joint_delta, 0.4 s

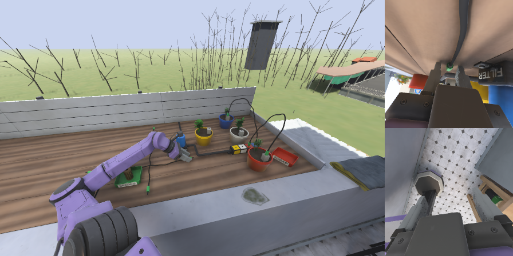R joints 159 -17 -58 79 72 -128 -4, 407 -423 374, 0 0 -100, 0 -100 0, 94. L joints 148 115 37 113 73 71 -51, 485 419 21, 58 -40 -71, 56 83 0, 32. Torso joints 731. Base. Head 41 33. Camera 117 59 548, 63 56 -54, 66 -75 0

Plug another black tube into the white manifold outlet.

R500500500500500500501500 L501502493498500492499500 B500500500 E499500
